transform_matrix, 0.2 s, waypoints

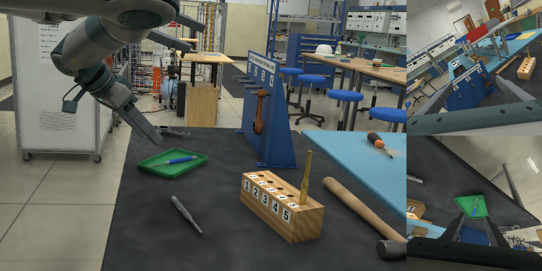R 513 183 91, 59 34 -73, -50 87 0, 60. L 620 335 317, 92 -24 -30, -34 -88 -34, 128. Camera 524 -754 374, 12 95 -28, 99 -11 6
right matrix: -0.635 -0.498 0.591 0.513 -0.364 0.867 0.340 0.183 -0.681 0.001 -0.732 0.091; gripper: 0.060
left matrix: 0.187 -0.338 0.922 0.620 -0.416 -0.878 -0.237 0.335 0.890 -0.339 -0.305 0.317; gripper: 0.128

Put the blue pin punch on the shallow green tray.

right matrix: -0.635 -0.497 0.591 0.499 -0.365 0.868 0.338 0.176 -0.681 -0.001 -0.732 0.124
left matrix: 0.187 -0.337 0.923 0.620 -0.417 -0.878 -0.237 0.336 0.889 -0.341 -0.305 0.317
